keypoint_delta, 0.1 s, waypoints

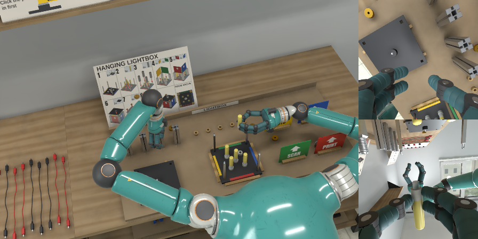R 140 1331 1049, -98 0 -22, 22 -3 -97, 10, tips 0 -15 145, 12 11 147, -12 12 147. L -181 1342 999, 0 100 0, 29 0 96, 28, tips 0 23 145, 12 -22 147, -12 -22 147. Base. Camera 1549, -6 77 63, 100 8 0

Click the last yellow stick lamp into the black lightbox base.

R500500500502499489498500509t500515494i500487495m500488495 L512497502500500505498500496t500504500i500496500m500496500 B500500500
